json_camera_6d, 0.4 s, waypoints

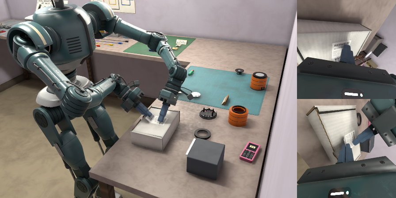R -1 69 1204, 74 68 2, 54 -57 -62, 0. L 53 85 1177, -35 94 1, -36 -12 -92, 0. Base. Camera 738, -5 -87 -49
{"right": {"position": [-0.001, 0.069, 1.204], "rotation": [0.403, -0.466, 0.788, 0.544, -0.570, -0.616], "gripper": 0.000}, "left": {"position": [0.053, 0.085, 1.177], "rotation": [0.864, 0.326, -0.383, -0.362, -0.124, -0.924], "gripper": 0.000}, "base": [0.000, 0.000, 0.000]}

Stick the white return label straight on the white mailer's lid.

{"right": {"position": [-0.001, 0.065, 1.202], "rotation": [0.403, -0.467, 0.787, 0.544, -0.569, -0.616], "gripper": 0.013}, "left": {"position": [0.053, 0.091, 1.180], "rotation": [0.865, 0.328, -0.380, -0.362, -0.118, -0.925], "gripper": 0.000}, "base": [0.000, 0.000, 0.000]}
